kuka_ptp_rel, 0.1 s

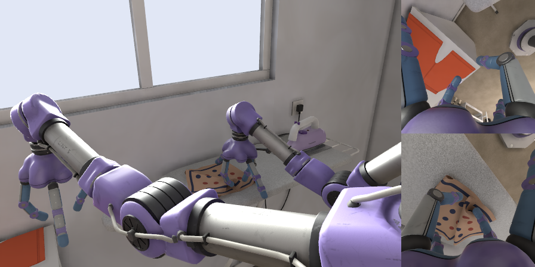R joints 31 4 89 74 -161 -1, 632 -288 916, 4 -1 -100, 31 95 1, 42, tips 0 -31 179, 146 0 158, 0 31 179, -143 0 160. L joints 68 3 42 51 -134 117, 800 300 1043, 7 0 -100, -35 -94 -3, 60, tips 0 40 179, 145 0 158, 0 -39 179, -145 0 158. Camera 91 510 1491, 63 -69 -36, -75 -66 -4

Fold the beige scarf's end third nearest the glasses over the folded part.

R: PTP_REL {A1 -0.57, A2 0.28, A3 2.49, A4 -0.41, A5 1.47, A6 -0.84}
R: GRIP(42.5)
L: PTP_REL {A1 0.03, A2 -0.01, A3 -0.05, A4 -0.04, A5 0.04, A6 -0.03}
L: GRIP(60.3)
